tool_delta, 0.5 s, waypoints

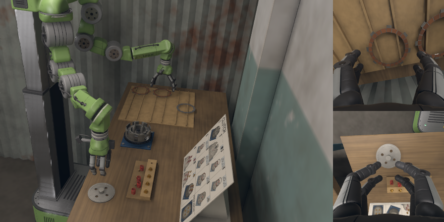R -185 853 973, 0 100 0, 10 0 99, 31, tips 18 -24 147, 18 23 146, -18 23 146, -18 -23 146. L 53 927 1851, 0 100 -1, -94 0 35, 126, tips 19 72 146, 18 -71 146, -18 -71 147, -18 71 147. Base. Camera 975, 4 51 86, 100 -8 0

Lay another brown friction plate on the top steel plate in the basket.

R500500500500500500501i500500500m500500500r500500500 L497500533499499499500t500500500i500500500m500500500r500500500 B500500500
